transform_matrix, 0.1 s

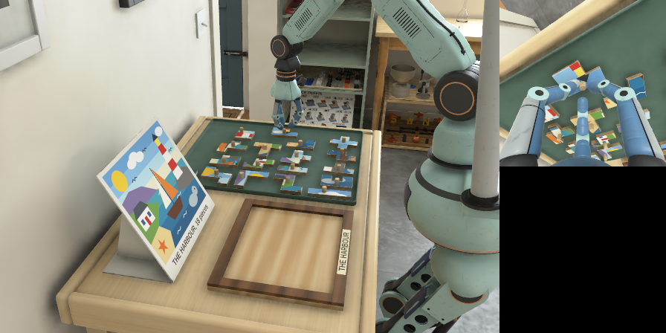R 488 -175 49, 0 0 -100, -67 75 0, 22, tips 0 -19 146, 16 9 147, -16 9 147. Base. Camera 8 1284 729, 33 -81 -48, -93 -38 -1
matrix: -0.746 -0.666 0.004 0.488 -0.666 0.746 0.002 -0.175 -0.004 -0.001 -1.000 0.049; gripper: 0.022; thumb: 0.000 -0.019 0.146; index: 0.016 0.009 0.147; middle: -0.016 0.009 0.147
base: 0.000 0.000 0.000

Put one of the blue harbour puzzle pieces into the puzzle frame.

matrix: -0.740 -0.673 0.007 0.488 -0.673 0.740 -0.006 -0.175 -0.001 -0.009 -1.000 0.036; index: 0.016 0.010 0.147; middle: -0.016 0.010 0.147
